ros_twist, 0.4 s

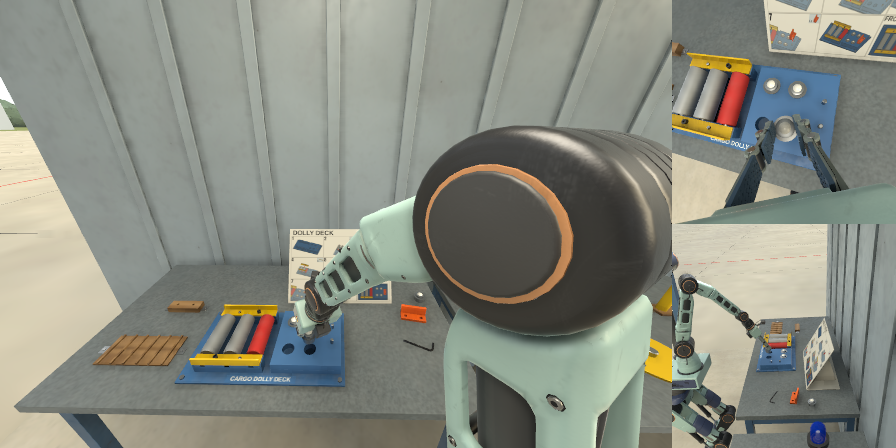R 472 212 131, 45 21 -87, 42 -91 -1, 31. Base. Camera 13 136 664, 91 0 -41, 0 -100 0

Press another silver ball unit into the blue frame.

twist: {linear: {x: 0.000, y: 0.000, z: -0.024}, angular: {x: 0.00, y: 0.00, z: 0.00}}
gripper: {position: 0.000}
cmd_vel: {linear: {x: 0.001, y: 0.001}, angular: {z: 0.000}}
